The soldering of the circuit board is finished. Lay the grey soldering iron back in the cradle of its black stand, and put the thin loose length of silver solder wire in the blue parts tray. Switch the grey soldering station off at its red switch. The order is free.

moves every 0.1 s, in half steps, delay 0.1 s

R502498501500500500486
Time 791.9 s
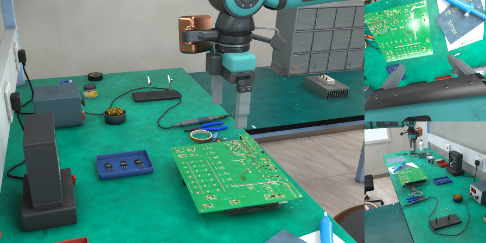C525 R527579437500600500529500404110

R507506509496496505500
R515520523493492512473
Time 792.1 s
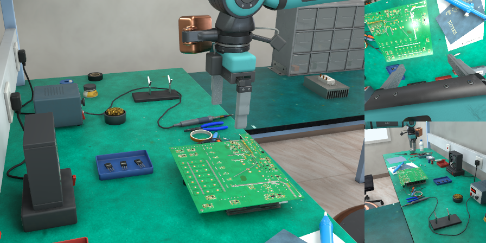C525 R527579437500600500530500405096

R526536540488486521500
R532548551484482526486
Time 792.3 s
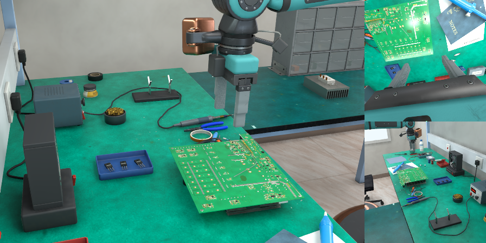C525 R528581439496600498532499405082

R536554557480478529500
R538556559480478531486
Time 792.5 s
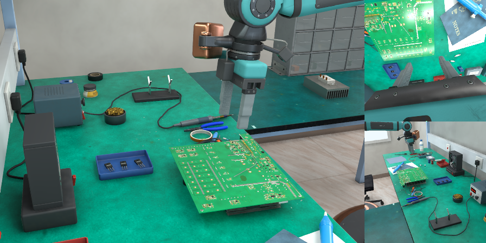C525 R532587444487599490540496408068

R538556559480478531500
R538556559482478532486
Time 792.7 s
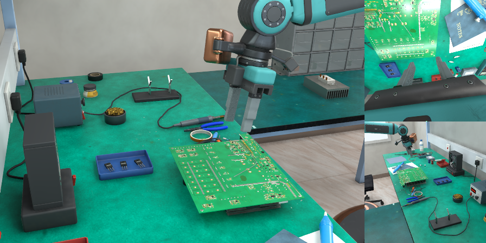C525 R535592449479596483546495411054

R538556557482476532500
R538556557482476532486
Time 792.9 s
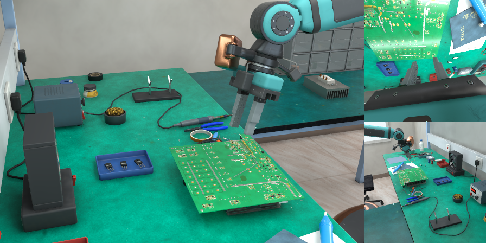C525 R538597454471593476553494415040

R540556558480478531500
R539556560480478531495
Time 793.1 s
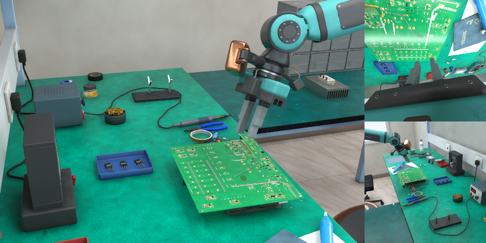C525 R541601458466589470558495419025

R539554560482478532500
R540552558482478532500
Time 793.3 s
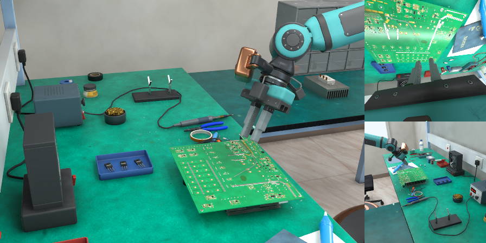C525 R545607464459582460565496424020

R537546550483480528500
R529536541487484523500
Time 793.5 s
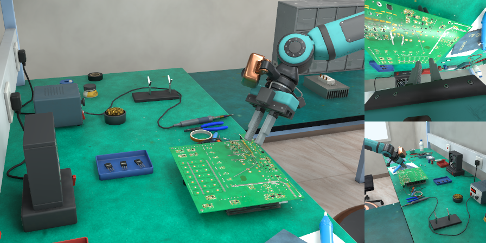C525 R547611468456578455569497428020

R520524527492490516500
R511514515495494509500
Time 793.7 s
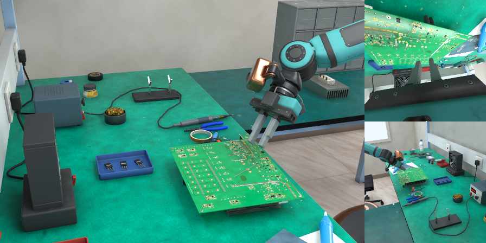C525 R550614471453573450572499431020

R506506507
R503502503
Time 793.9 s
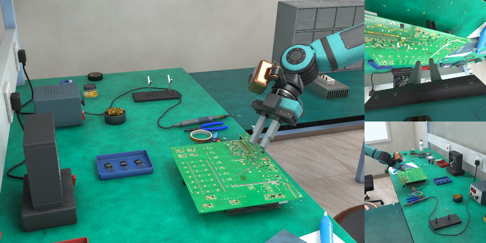C525 R551616473452571448573500432020

hold
hold
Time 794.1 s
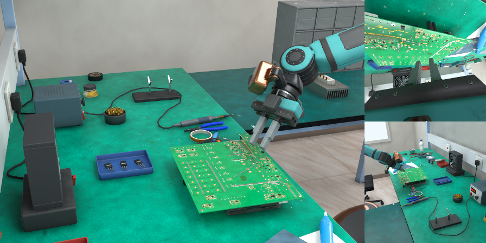C525 R551616473452571448574500432020

hold
hold
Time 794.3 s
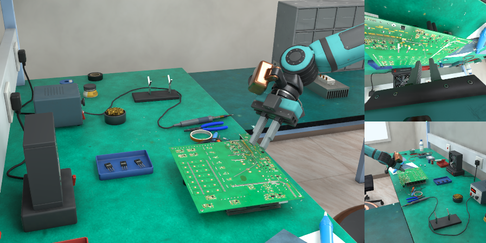C525 R551616473452571448574500432020

hold
R504496500
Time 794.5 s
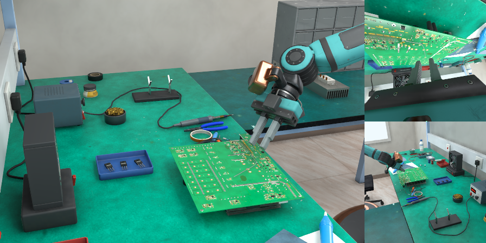C525 R551616473452571448574500432020

hold
hold
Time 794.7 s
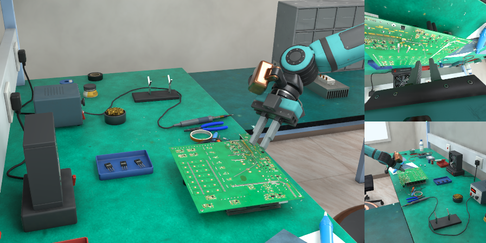C525 R551615473452571448574500432020

hold
R501500498
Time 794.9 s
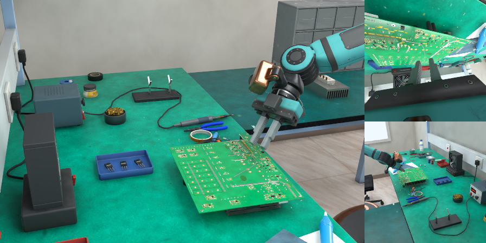C525 R551615473452571448574500432020

R493518491
R484538481500502500500
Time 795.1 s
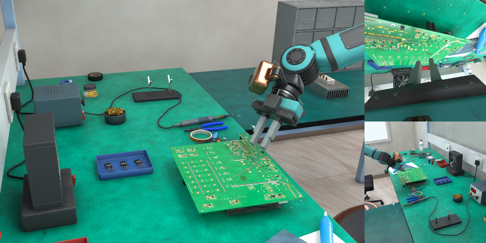C525 R551616472452571448574500432020

R483550478500504500500
R486548480
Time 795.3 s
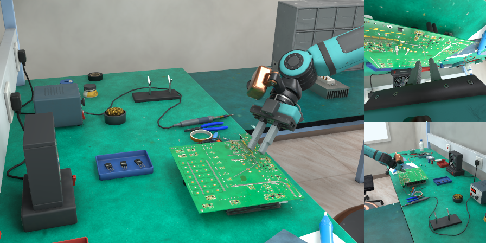C525 R549620471452571448573500432020

R493536489
R498528495
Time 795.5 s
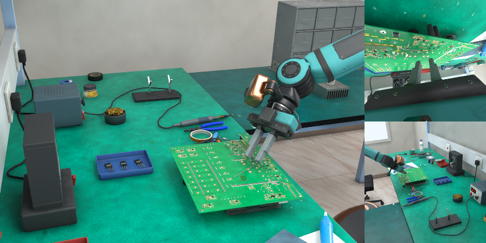C525 R548625469451571449572500431020

R501516498
hold
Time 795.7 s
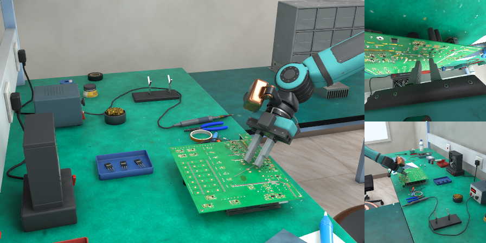C525 R547627469451571449572500431020

hold
R502498501502500501480
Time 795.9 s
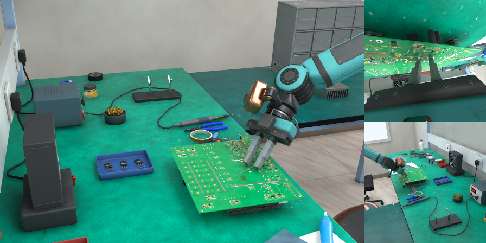C525 R548627469451571449572500431020

hold
hold
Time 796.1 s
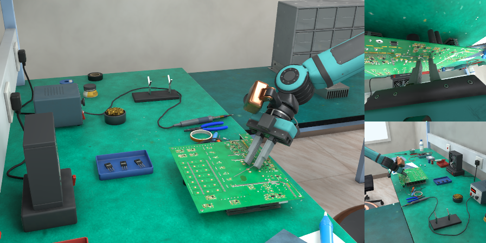C525 R548627469451571449572500431000

hold
R502496501
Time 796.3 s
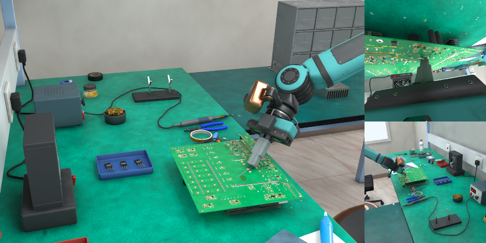C525 R548627469451571449572500431000

R502484501
R502468501
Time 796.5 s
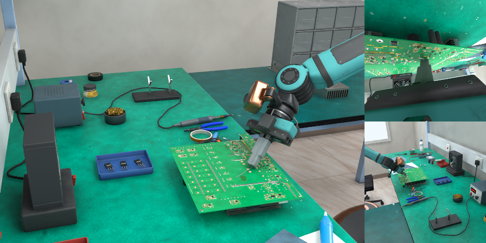C525 R548626469451571449572500431000

R502446501
R503432499
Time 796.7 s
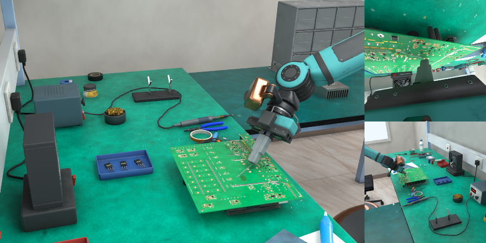C525 R548623469451571449572500431000

R503430499
R503438499
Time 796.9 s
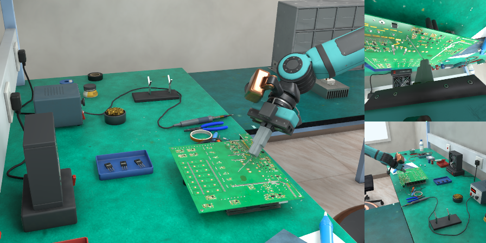C525 R548616469451571449572500431000

R500458500
hold
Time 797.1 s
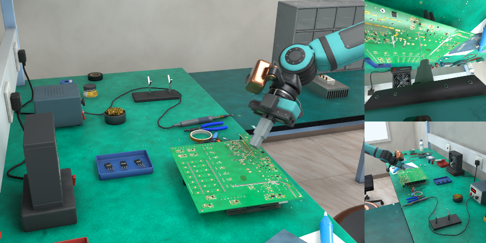C525 R548612469451571449572500431000

hold
hold
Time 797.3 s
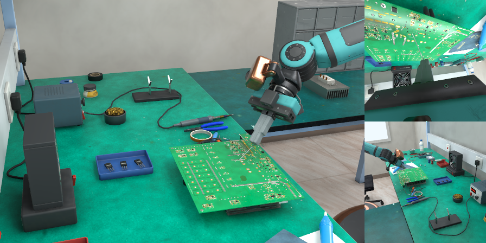C525 R547611469451571449572500431000

hold
hold
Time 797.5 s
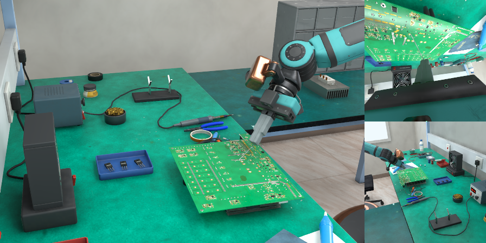C525 R547611469451571449572500431000

hold
hold
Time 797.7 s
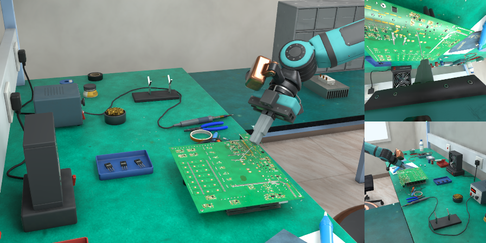C525 R547611469451571449572500431000

R483488504499512502500
R460480509499522502500
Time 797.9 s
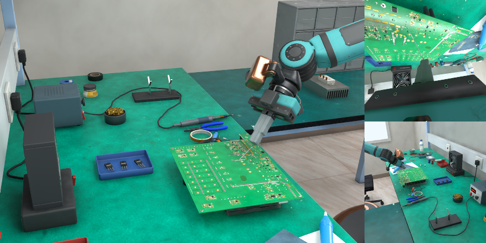C525 R547611469450571450571500430000

R435482514500534500500
R418490518500540500500
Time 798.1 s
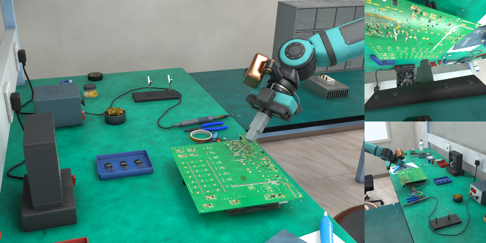C525 R542609470446571455565500424000

R409496521499544502500
R407498520499546502500
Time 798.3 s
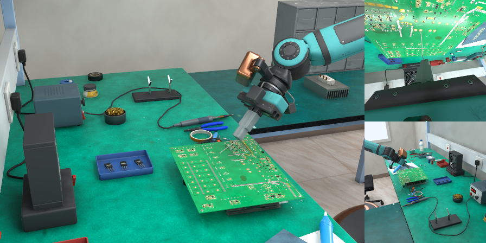C525 R534609472441571462554500416000

R406500522499546502500
R408500523499546502500
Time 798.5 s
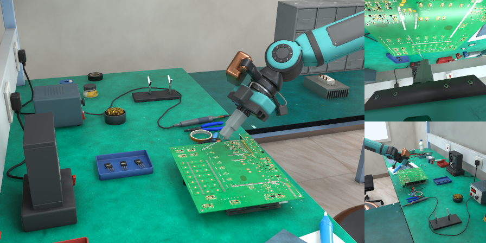C525 R526610474436571470542500409000

R408500523499546502500
R408500523502546501500
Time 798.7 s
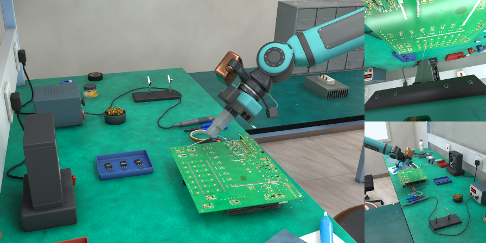C525 R519610476433571476533500406000

R411498522501544503500
R413498521501544503500
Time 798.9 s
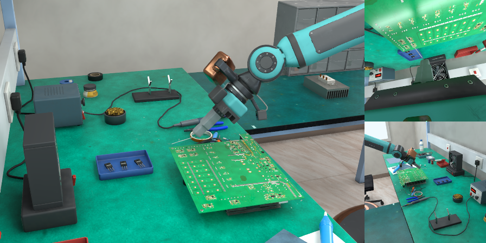C525 R509610478430571488517500401000

R418498520499542502500
R418498520501542503500
